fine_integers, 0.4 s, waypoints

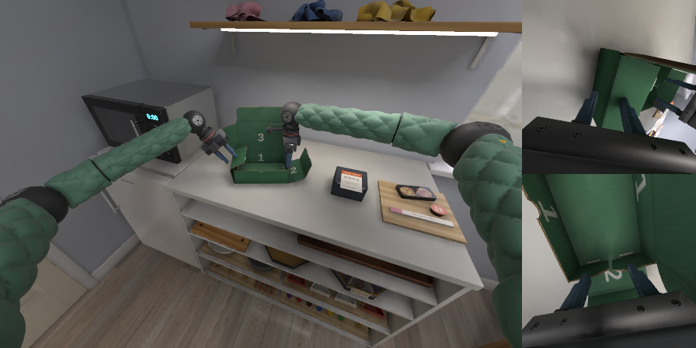R 862 -116 79, 0 0 -100, 100 0 0, 67. L 861 136 86, 0 -60 -80, 1 -80 60, 40. Base. Head 0 38. Camera 148 2 561, 78 0 -62, 0 -100 0
86182,-11625,7898,22211,22203,40,6679,86140,13611,8607,25008,186,-51,3985,0,0,0,-2,6624

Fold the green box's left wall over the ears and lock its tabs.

86203,-11631,6946,22216,22222,43,6721,86152,10721,8100,27202,209,-52,4479,14,0,-2,-12,6654
